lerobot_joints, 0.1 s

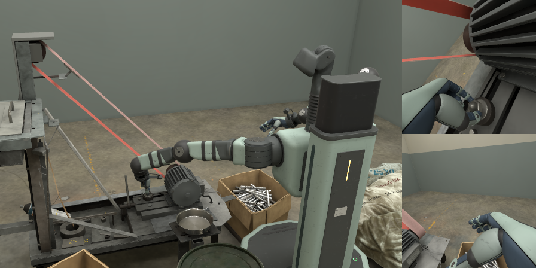R joints 142 33 37 135 9 27 18, 454 -18 344, 7 76 -65, 99 -10 -1, 81, tips 13 -10 103, 18 89 104, 3 90 105, -11 90 102. L joints 81 44 -14 28 -55 -17 -17, 536 519 67, -2 -7 -100, -96 27 0, 9, tips 12 -24 104, 13 -55 105, 6 -36 59, -9 -34 53. Torso joints 270. Camera -1194 868 1130, 87 -30 -40, -32 -95 3
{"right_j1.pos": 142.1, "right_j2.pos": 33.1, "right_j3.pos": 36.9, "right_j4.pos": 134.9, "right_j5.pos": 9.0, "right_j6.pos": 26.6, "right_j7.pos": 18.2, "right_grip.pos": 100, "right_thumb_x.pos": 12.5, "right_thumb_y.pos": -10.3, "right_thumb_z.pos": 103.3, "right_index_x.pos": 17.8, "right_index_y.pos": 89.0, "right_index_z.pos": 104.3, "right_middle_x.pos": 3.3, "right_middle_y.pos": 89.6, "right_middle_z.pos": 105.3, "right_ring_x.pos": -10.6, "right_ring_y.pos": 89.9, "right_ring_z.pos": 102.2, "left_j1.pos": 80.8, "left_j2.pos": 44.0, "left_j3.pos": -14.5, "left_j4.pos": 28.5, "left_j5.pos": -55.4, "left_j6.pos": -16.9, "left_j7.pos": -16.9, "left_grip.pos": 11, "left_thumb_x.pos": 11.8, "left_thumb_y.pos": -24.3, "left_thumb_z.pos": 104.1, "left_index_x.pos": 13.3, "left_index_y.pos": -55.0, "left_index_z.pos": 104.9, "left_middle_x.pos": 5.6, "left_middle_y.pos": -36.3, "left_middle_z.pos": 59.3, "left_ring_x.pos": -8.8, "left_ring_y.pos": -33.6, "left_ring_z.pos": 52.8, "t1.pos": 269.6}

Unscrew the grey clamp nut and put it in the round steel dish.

{"right_j1.pos": 142.1, "right_j2.pos": 33.1, "right_j3.pos": 36.9, "right_j4.pos": 134.9, "right_j5.pos": 9.1, "right_j6.pos": 26.6, "right_j7.pos": 18.2, "right_grip.pos": 100, "right_thumb_x.pos": 12.5, "right_thumb_y.pos": -10.3, "right_thumb_z.pos": 103.3, "right_index_x.pos": 17.8, "right_index_y.pos": 89.0, "right_index_z.pos": 104.3, "right_middle_x.pos": 3.3, "right_middle_y.pos": 89.6, "right_middle_z.pos": 105.3, "right_ring_x.pos": -10.6, "right_ring_y.pos": 89.9, "right_ring_z.pos": 102.2, "left_j1.pos": 87.0, "left_j2.pos": 43.8, "left_j3.pos": -16.0, "left_j4.pos": 40.5, "left_j5.pos": -50.0, "left_j6.pos": -11.3, "left_j7.pos": -7.7, "left_grip.pos": 0, "left_thumb_x.pos": 15.0, "left_thumb_y.pos": -42.6, "left_thumb_z.pos": 98.1, "left_index_x.pos": 15.9, "left_index_y.pos": -37.9, "left_index_z.pos": 98.9, "left_middle_x.pos": 5.6, "left_middle_y.pos": -36.4, "left_middle_z.pos": 57.1, "left_ring_x.pos": -8.8, "left_ring_y.pos": -33.6, "left_ring_z.pos": 50.9, "t1.pos": 269.7}
